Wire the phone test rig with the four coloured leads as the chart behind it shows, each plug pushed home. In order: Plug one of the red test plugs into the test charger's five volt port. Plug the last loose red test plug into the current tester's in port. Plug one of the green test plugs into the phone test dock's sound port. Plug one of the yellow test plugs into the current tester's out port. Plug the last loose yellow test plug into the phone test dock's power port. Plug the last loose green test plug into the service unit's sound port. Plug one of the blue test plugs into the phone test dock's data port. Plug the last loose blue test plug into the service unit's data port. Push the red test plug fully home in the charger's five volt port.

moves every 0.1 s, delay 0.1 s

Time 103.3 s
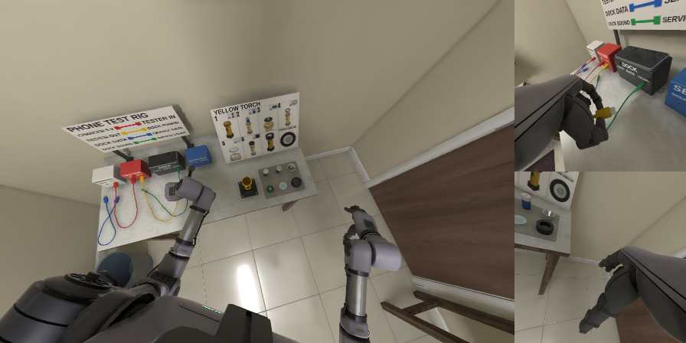C569 R590683265500600500529500596096t515488623i526605624m505606625r484606622l460602603e556645166 L407689302499598520600500505004t515467608i522441610m505455562r488457555l472460551e421649213 E517569

L457500488499482500500
L456500489499483500500
L459506494499485500500
L463513501500487500500
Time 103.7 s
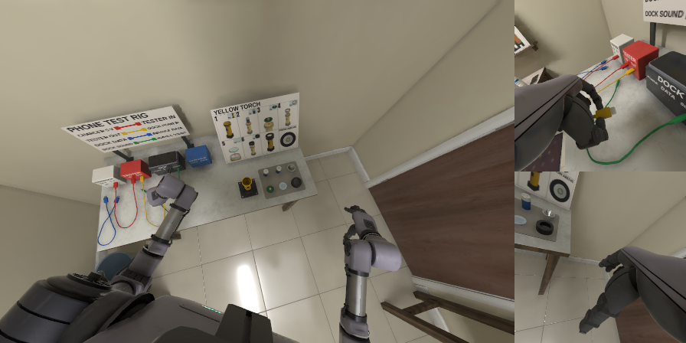C569 R590683265500600500529500596096t515488623i526605624m505606625r484606622l460602603e556645166 L388689297494598519595499530004t515467608i522441610m505455562r488457555l472460551e401643215 E517569

L473520510500491500500t504480489i499519486
L483524516500495500500t504478488i498521485
L491526519
L494526520
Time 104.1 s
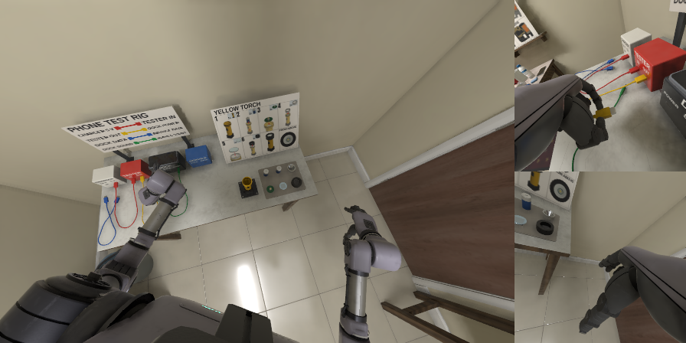C569 R596684263500600500529500596096t515488623i526605624m505606625r484606622l460602603e563645164 L382697297492598518590499544004t515467608i522441610m505455562r488457555l472460551e400641219 E517569

L495524518t505478488
L496521516
L498514511
hold
